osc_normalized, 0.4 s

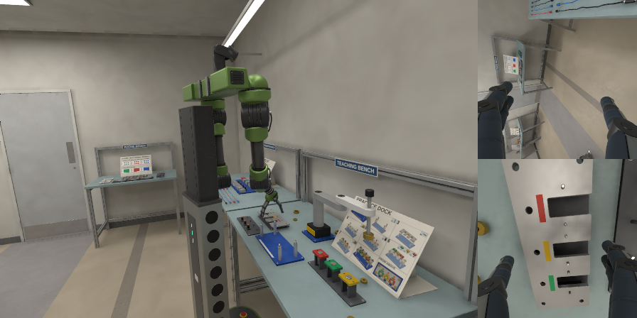R 438 165 883, 0 0 -100, -97 25 0, 126, tips 0 -75 145, 12 74 147, -12 74 147. L 94 632 1133, 3 81 -58, -2 -58 -82, 126, tips 0 75 145, 12 -74 147, -12 -74 147. Base. Camera -520 -1128 1522, 48 86 -16, 87 -49 -6

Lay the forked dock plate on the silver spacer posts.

[0.000, 0.002, -0.109, 0.000, 0.000, 0.000, -1.00, 0.000, 0.000, 0.000, 0.000, 0.000, 0.000, 0.000, 0.000, 0.000, 0.000, 0.000, 0.000, 0.000, 0.000, 0.000, -1.00, 0.000, 0.000, 0.000, 0.000, 0.000, 0.000, 0.000, 0.000, 0.000, 0.000, 0.000, 0.000]
